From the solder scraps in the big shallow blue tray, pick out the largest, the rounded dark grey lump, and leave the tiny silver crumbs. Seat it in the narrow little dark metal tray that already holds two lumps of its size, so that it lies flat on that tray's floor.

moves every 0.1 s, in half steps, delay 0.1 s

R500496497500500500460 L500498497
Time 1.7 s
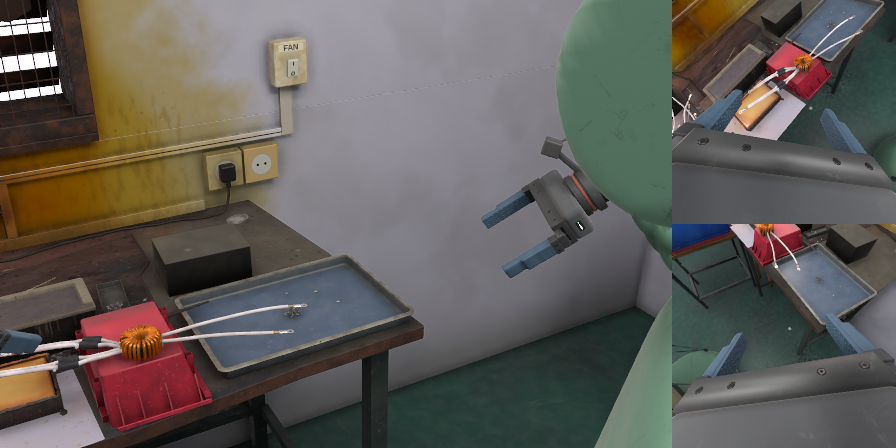C526 R560630493419559503492484598110e675686437 L406617432512562577582538457110e405660291

R498496499500500500460
R494498501500500500460
R480500510501498498461
R460502520500496497500
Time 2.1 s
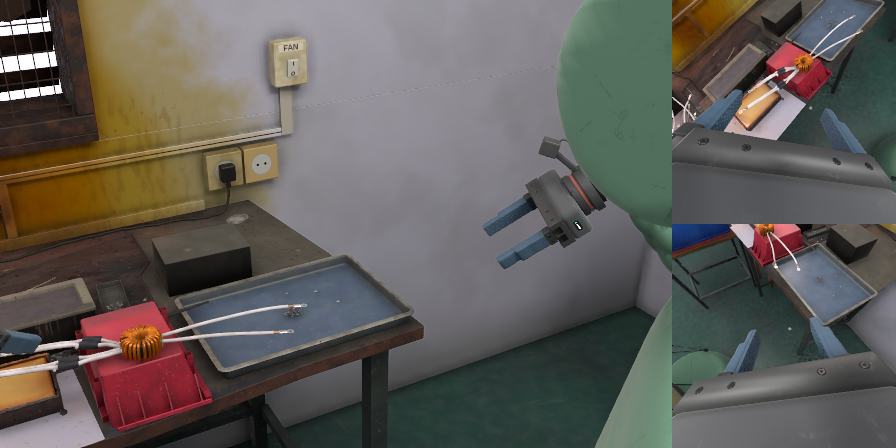C526 R559630494419559503492484598064e675685437 L406617432512562577582538457110e405660291

R440508530499494494500
R425514536498492493500
R417518540499490492500
R413522542497490490500
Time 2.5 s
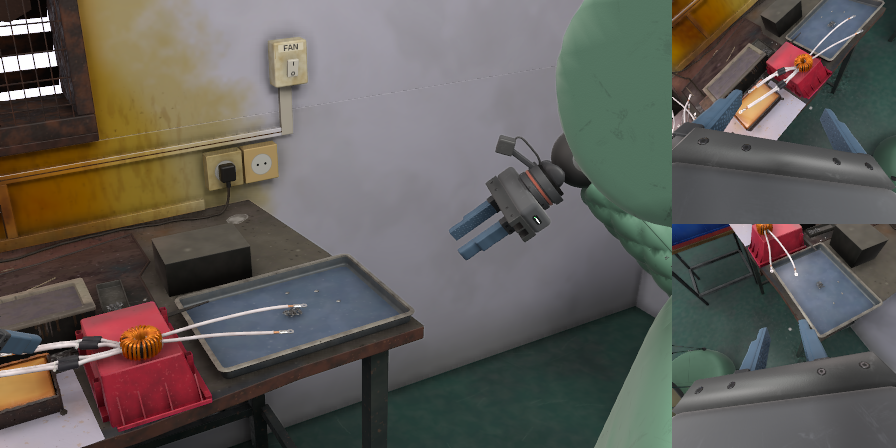C526 R545633501422563498486486598041e672679449 L406617433512562577582538457110e405660291

R412526544497488490500
R415530543497488490500
R419532541498488489500e450450580
R416536542498488489500e437456578
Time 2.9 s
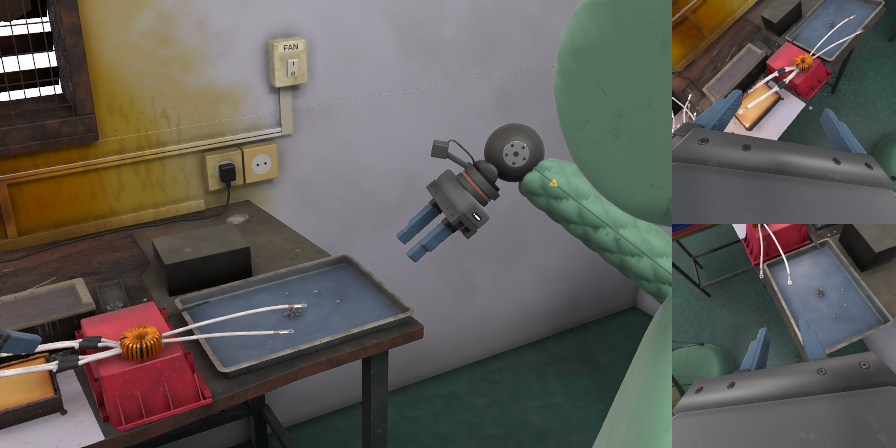C526 R527640511428568490477490597041e666667467 L406617432512562577582538457110e405660291

R416538542498488489500e427466570 L501496496
R418542543497486490500e419480561
R420544540497488490500e407496550
R421548538497488490500e399510541
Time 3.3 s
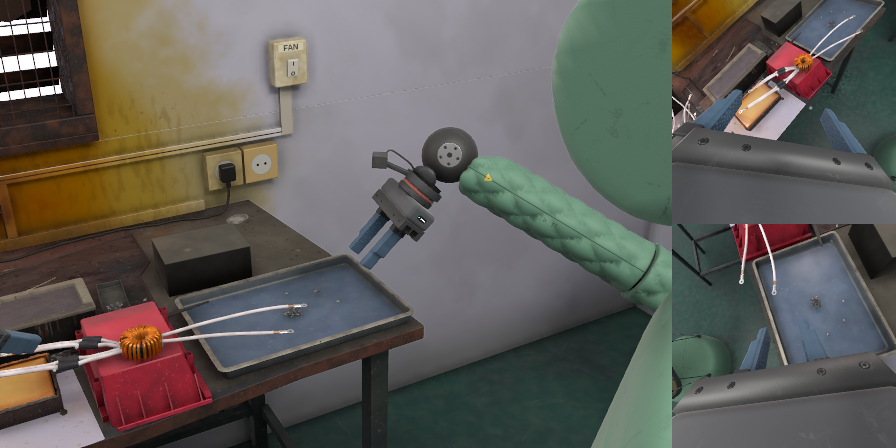C526 R510649521435574481466494594041e652659482 L406617432512562577582538457110e405660291

R422548537499488492500e396518532
R428550536499490492500e399520524
R434548531500492493500e408520516 L501496498
R445542526499496494500
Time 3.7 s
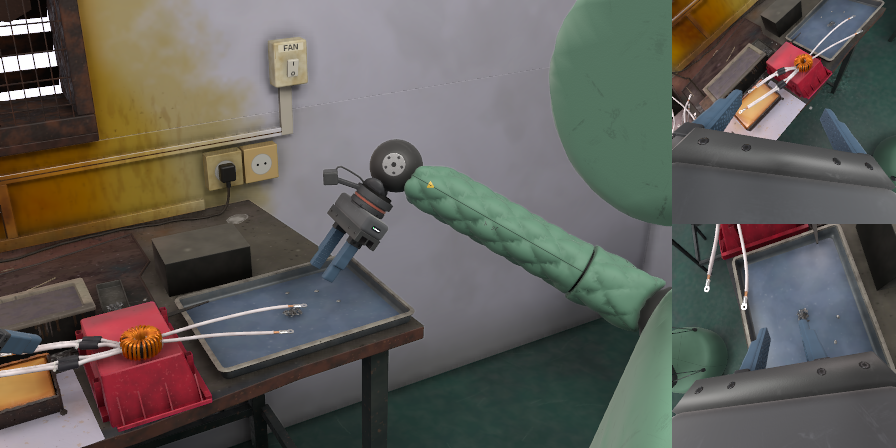C526 R494660529442578475459499591041e633662489 L406617432512562577582538457110e405660291

R460532520500498497500
R470524513
R482516507
R490506503
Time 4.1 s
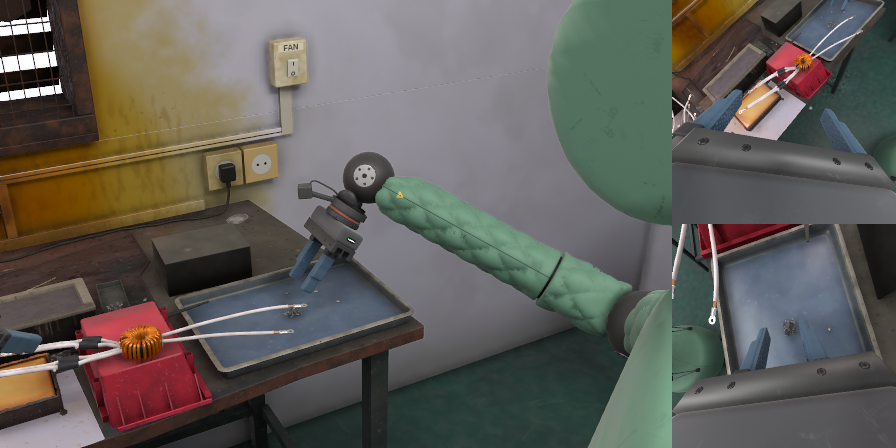C526 R485668533444579473457500590041e622664490 L406617432512562577582538457110e405660291

hold
R498496499
hold
L501496496
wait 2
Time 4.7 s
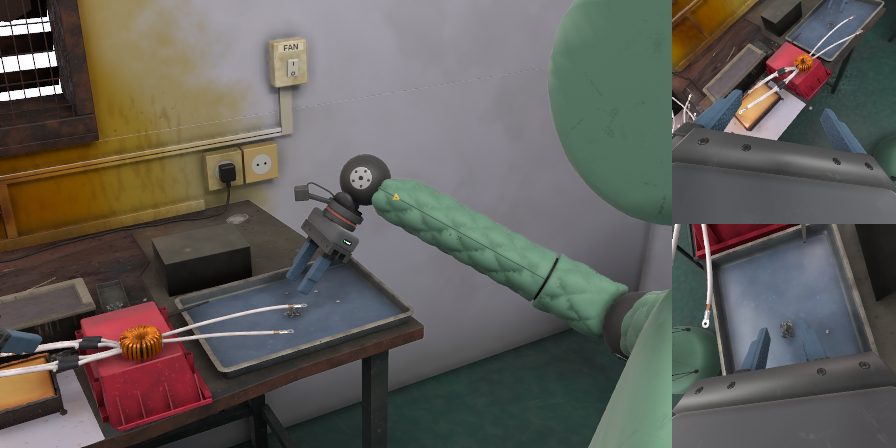C526 R484668534444579474457500590041e620664490 L406617432512562577582538457110e405660291

L500498497
R501494496
R502492494
hold
hold
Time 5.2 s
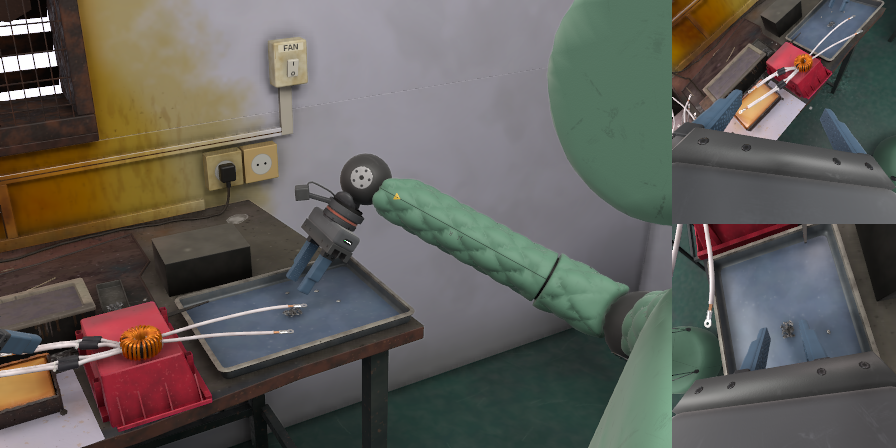C526 R485668533444579474457500590041e621664490 L406617432512562577582538457110e405660291

hold
R497508498500498500490
R494522495
R490536493
R490544493502498501500
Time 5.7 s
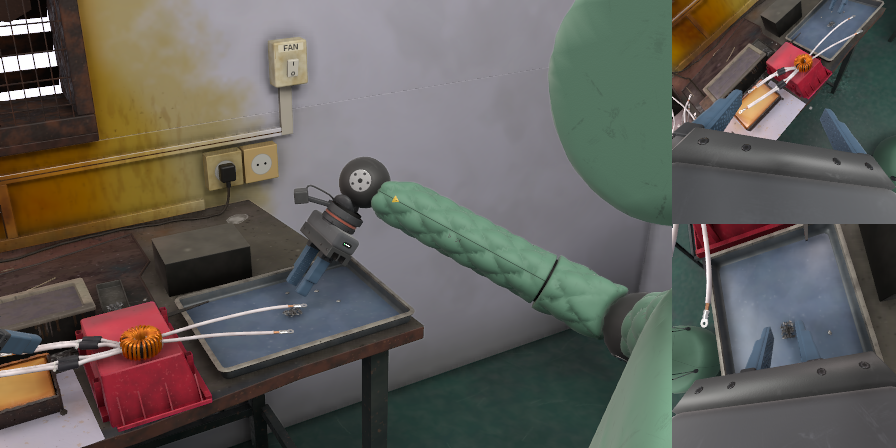C526 R484670533444579473456500590031e620665490 L406617432512562577582538457110e405660291

R492538494e481522488
R495528496e482520491
R496518495
R498512496
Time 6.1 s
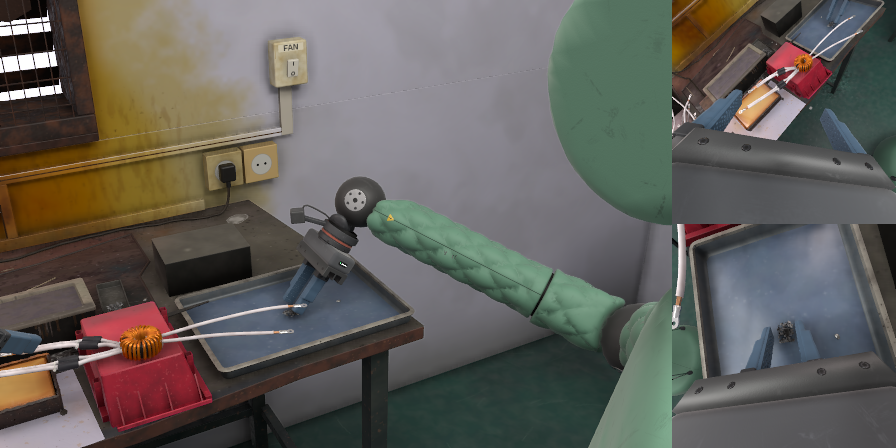C526 R482679532444578473456500590031e619669488 L406617432512562577582538457110e405660291

hold
hold
hold
R500500497501500498497
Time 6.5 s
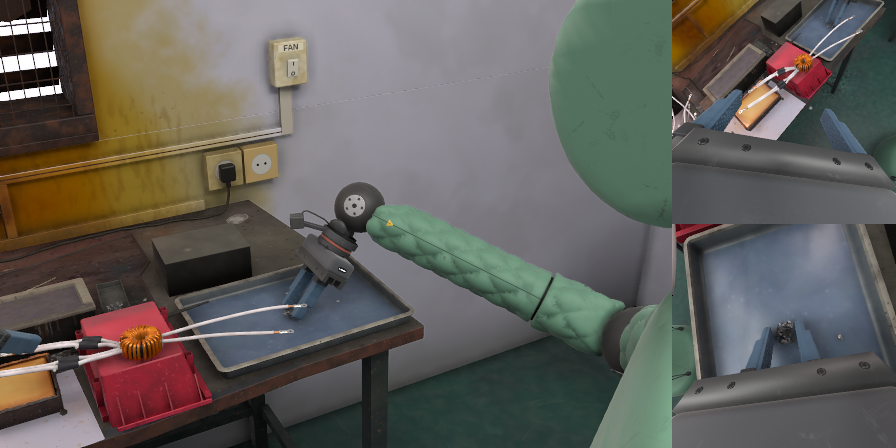C526 R482680532444578473456499590031e619669487 L406617432512562577582538457110e405660291

hold
hold
R500500497500500500496
hold
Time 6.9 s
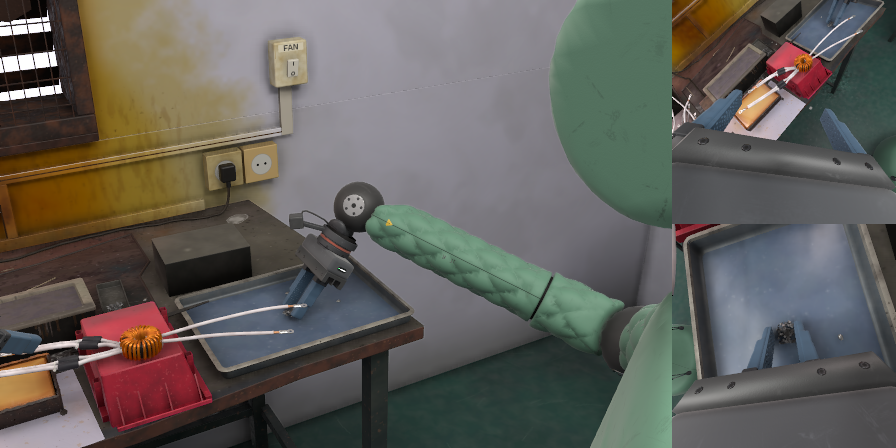C526 R482680532445579473456500590027e619669487 L406617432512562577582538457110e405660291

R500500500500500500497
hold
R498500499502500501497
hold
hold
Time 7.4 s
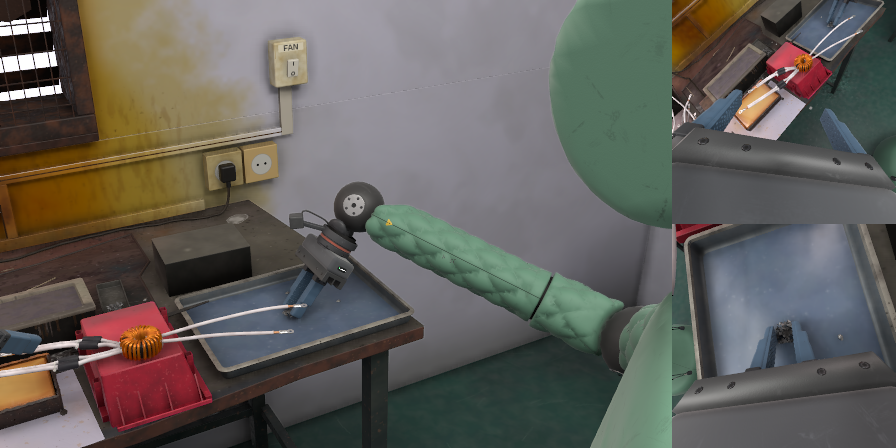C526 R482680532444578472455500589023e619669487 L406617432512562577582538457110e405660291

R500500497501500498496
R500500497501500498509
hold
hold
hold
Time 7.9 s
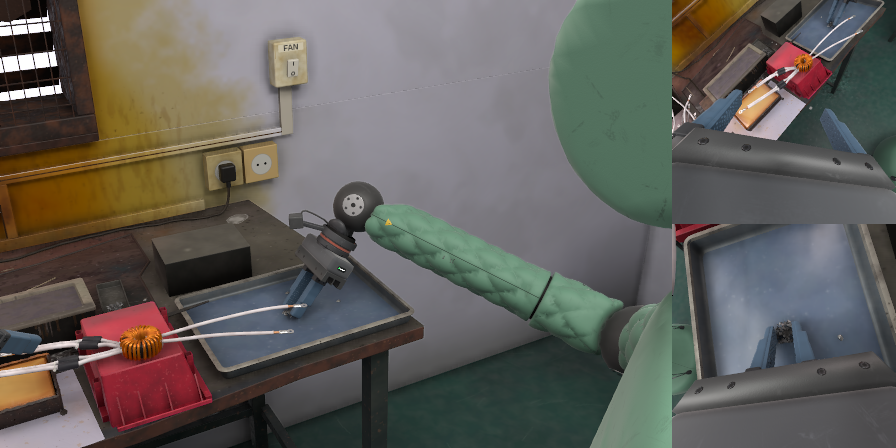C526 R482680532445579472455500589023e619669488 L406617432512562577582538457110e405660291

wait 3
R500498497
R500494497
R498484499
R493460500
R482438501
R459428504
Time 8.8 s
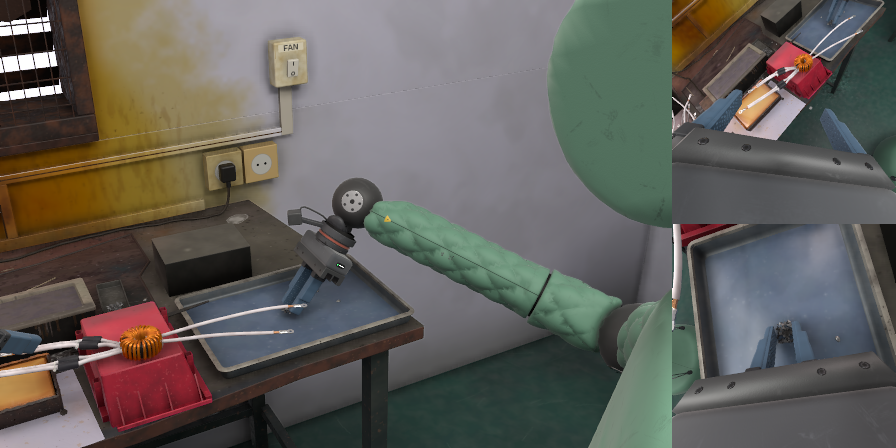C526 R481677532445579473455500589023e618668489 L406617432512562577582538457110e405660291

R436430509e410486520
R415440513
R404452515
R398462516
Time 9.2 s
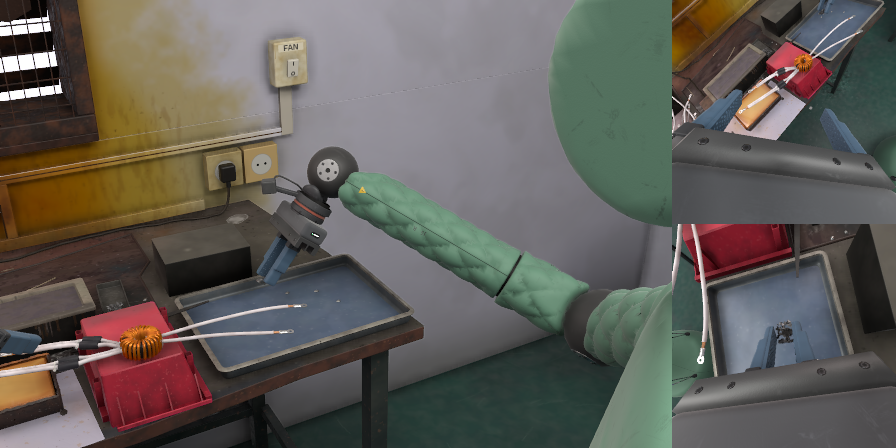C526 R468664534445579472455500589023e603664493 L406617432512562577582538457110e405660291

R396472515
R396482515502502497500e376474502
R398488519506504492500e376468499
R394494518507504490500e372458497
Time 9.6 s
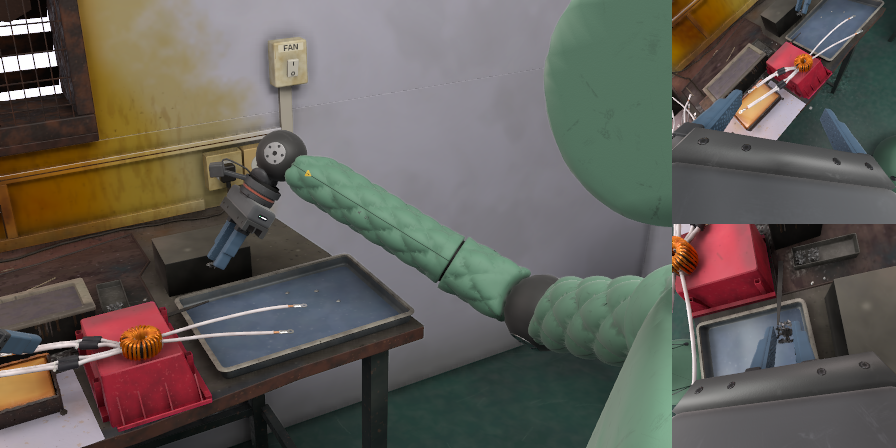C526 R447659539446579472455500589023e580658495 L406617432512562577582538457110e405660291

R396500519507504488500e372448494 L501496498
R398506519508504486500e372444487
R400512517508504486500e369440481
R402520517508504486500e372436474
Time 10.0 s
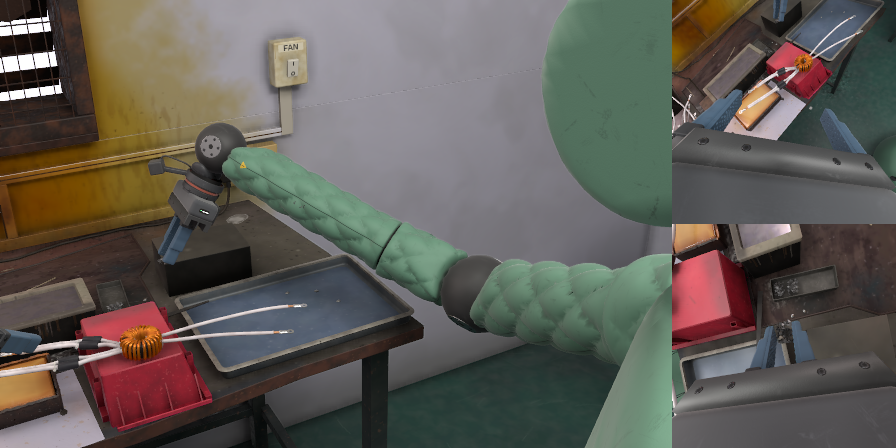C526 R424659543453585477457501590023e555648495 L406617432512562577582538457110e405660291

R410524517508502489500e374434468
R422528514507502490500
R440532510505502494500
R457530508504502495500
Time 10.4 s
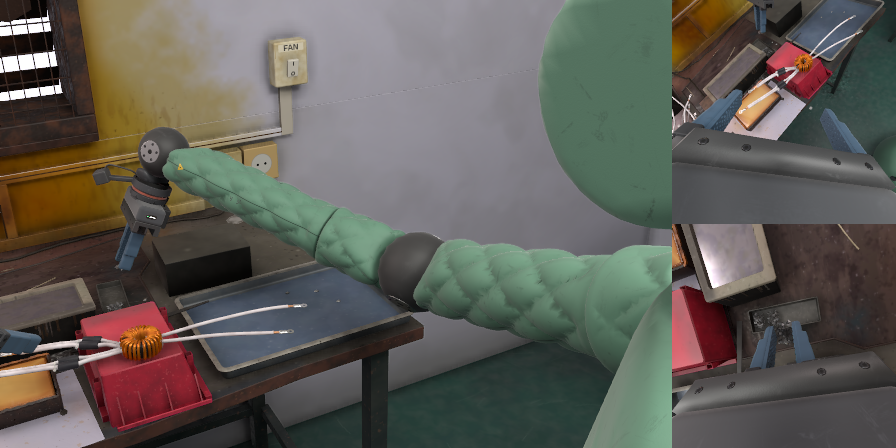C526 R405664547460590481459501591023e532636490 L406617432512562577582538457110e405660291

R472526504
R489516502
R497508500
hold
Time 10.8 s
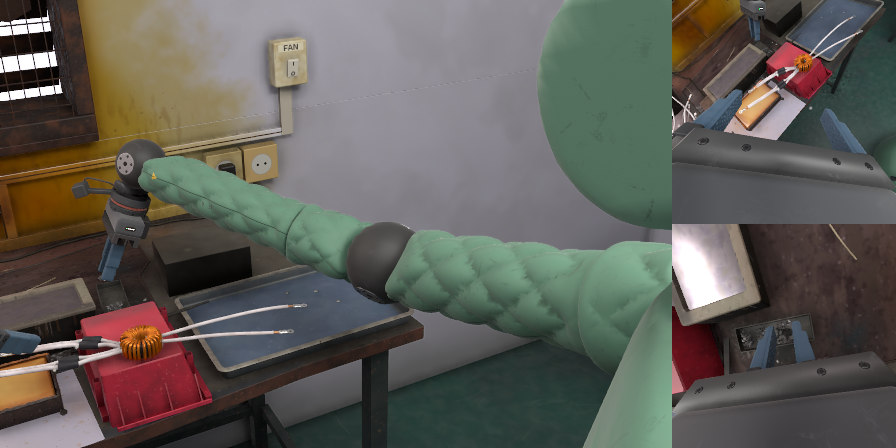C526 R397670548462591483459500591023e523630486 L406617432512562577582538457110e405660291

R501498498
hold
R502496497
R502498497
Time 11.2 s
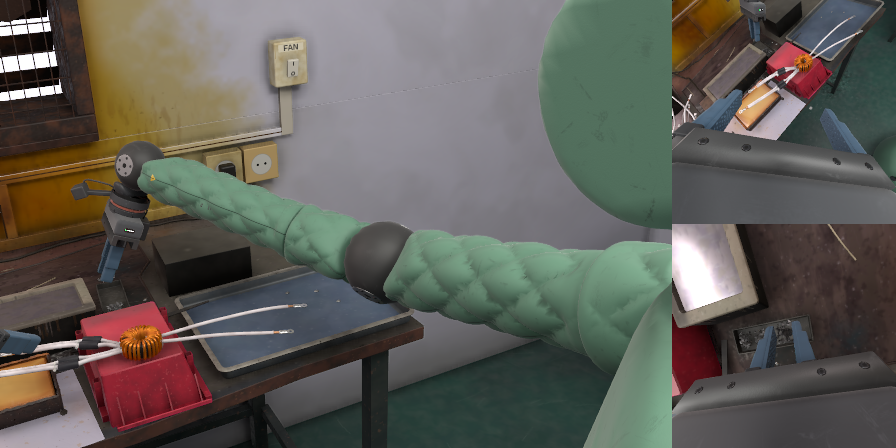C526 R397671548462591483459500591023e522630485 L406617432512562577582538457110e405660291

R505508496
R507518498
R506526499500502503500 L501498498
R504528498
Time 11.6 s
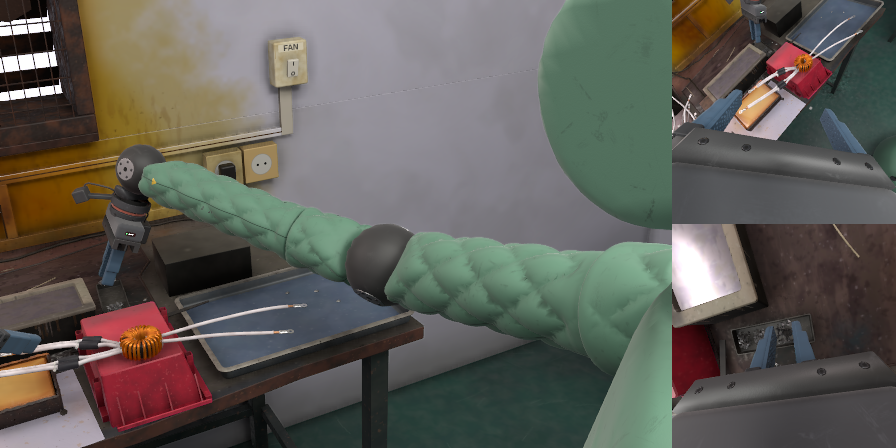C526 R397673548462591483459500591023e523631485 L406617432512562577582538457110e405660291

R504524498
R504516498
R504510498
R504508498
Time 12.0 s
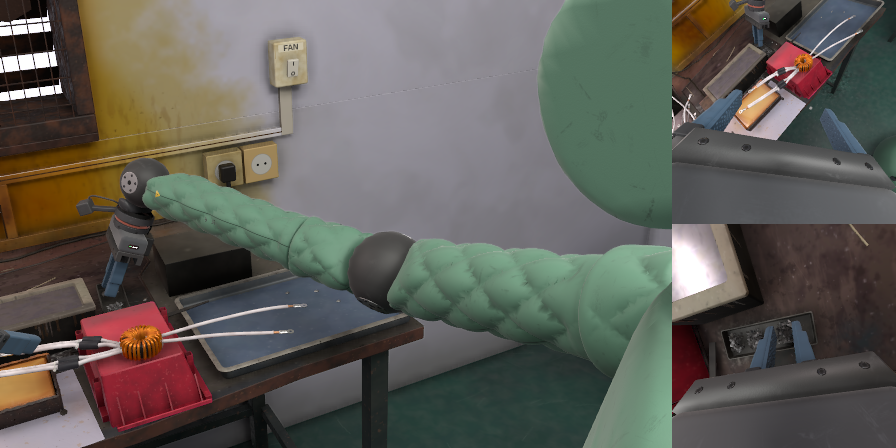C526 R397679548461591483460500592023e523634485 L406617432512562577582538457110e405660291

hold
R502498497
hold
hold
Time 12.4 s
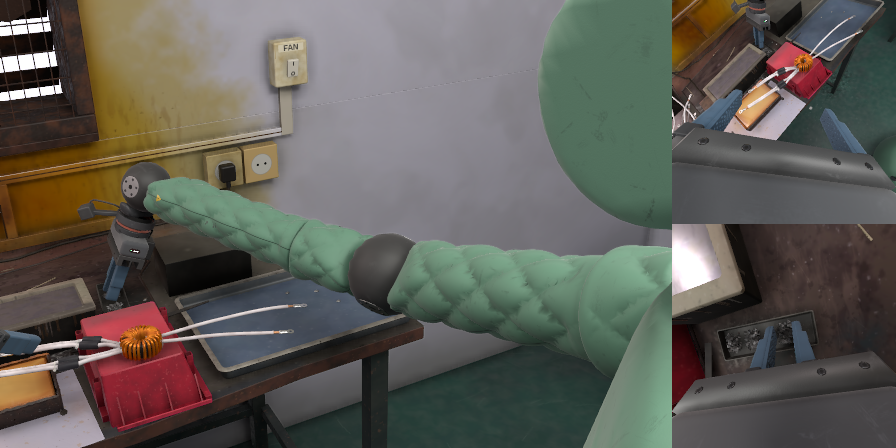C526 R397680548461591483460500592023e523634484 L406617432512562577582538457110e405660291

R502496497500500500511
hold
hold
hold
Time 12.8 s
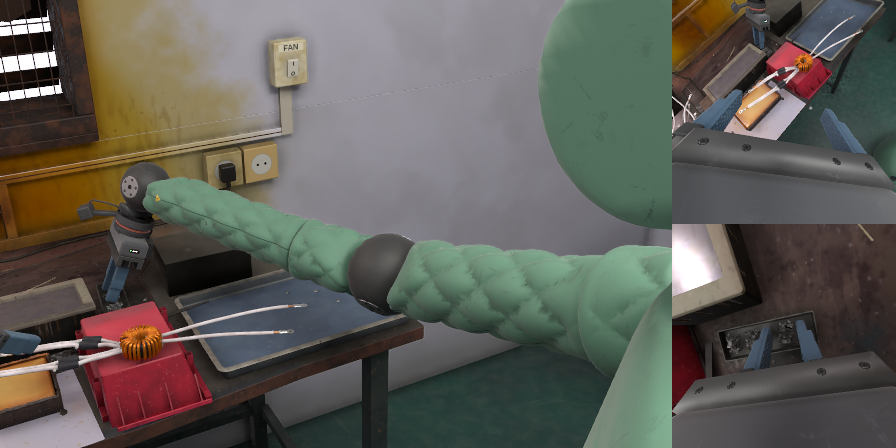C526 R397680548461591483460500592034e523634484 L406617432512562577582538457110e405660291

R504494498
R504486498
R504476498
R502460497
R504446498
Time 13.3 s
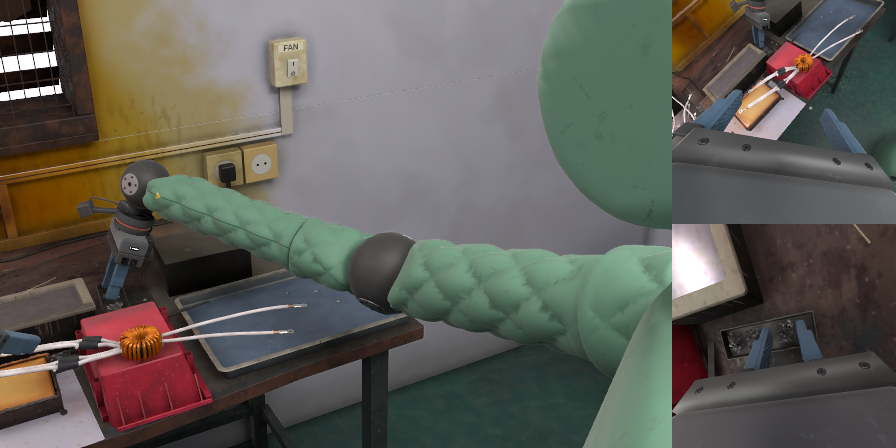C526 R397678548461591483460500592034e524634485 L406617432512562577582538457110e405660291

R506428499498504503500
R508416499498506506500e493480502
R513418500497508508500
R517428500496508509500
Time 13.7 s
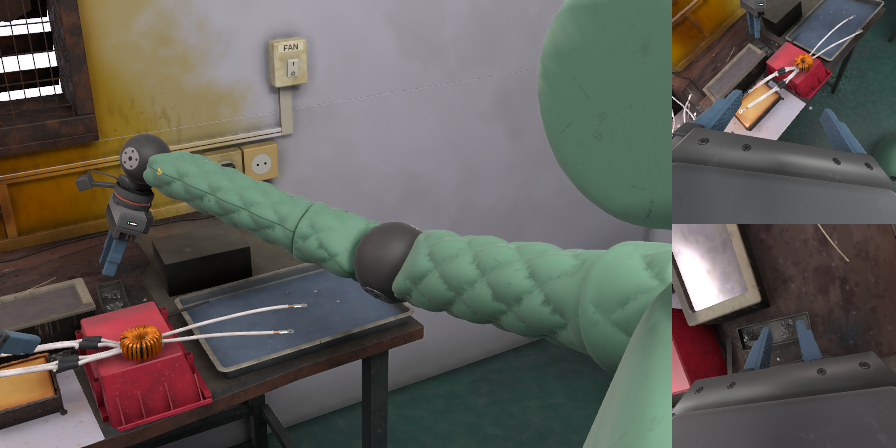C526 R398665548459590484462499593034e526631487 L406617432512562577582538457110e405660291

R520442503497508508500
R520454503498506506500
R516468502
R512478501499502502500
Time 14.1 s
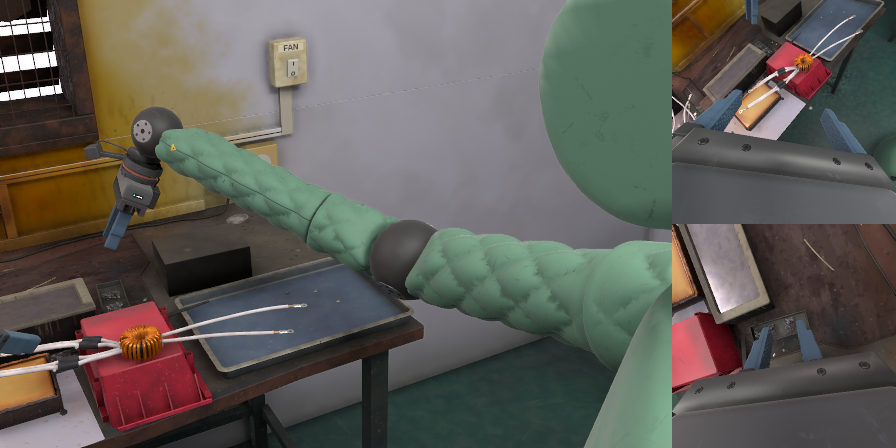C526 R402652549453587484467500595034e532632491 L406617432512562577582538457110e405660291

hold
R504494498
R502496497
hold
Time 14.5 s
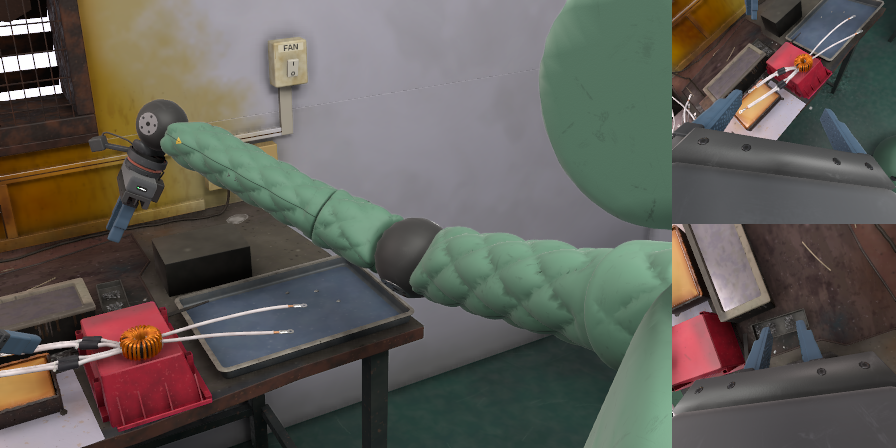C526 R403650549453587484468500595034e533632492 L406617432512562577582538457110e405660291

hold
hold
hold
hold
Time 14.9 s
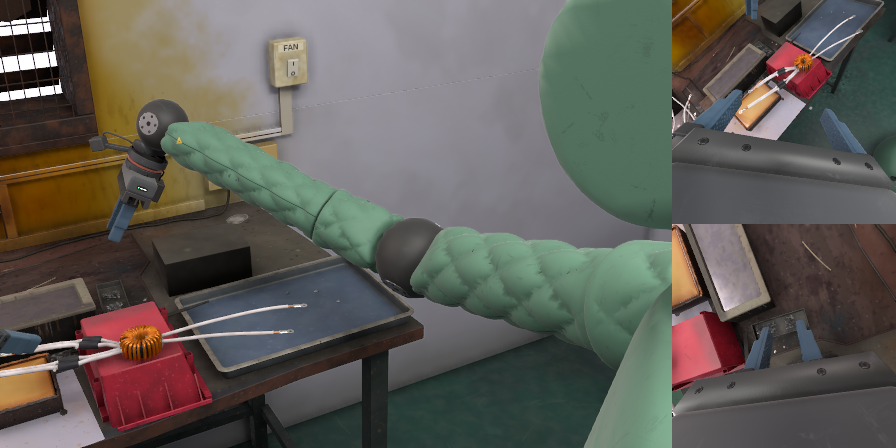C526 R403650549453587484468500595034e534632492 L406617432512562577582538457110e405660291

hold
hold
hold
hold
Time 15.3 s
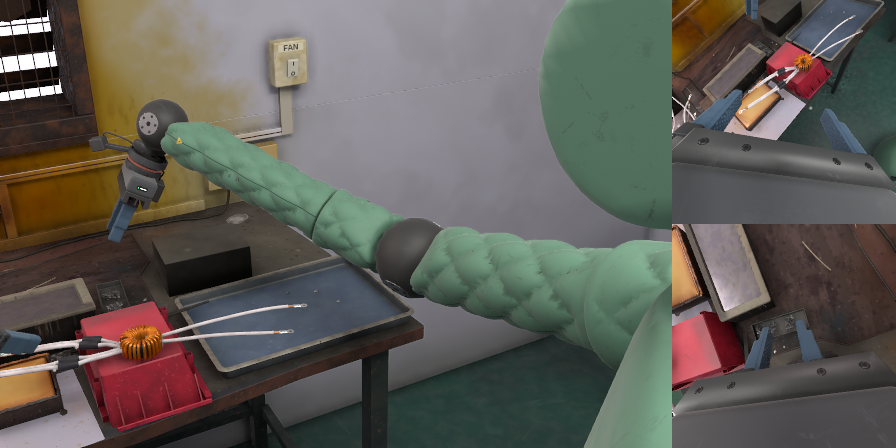C526 R403650549453587484468500595034e534632492 L406617432512562577582538457110e405660291

done
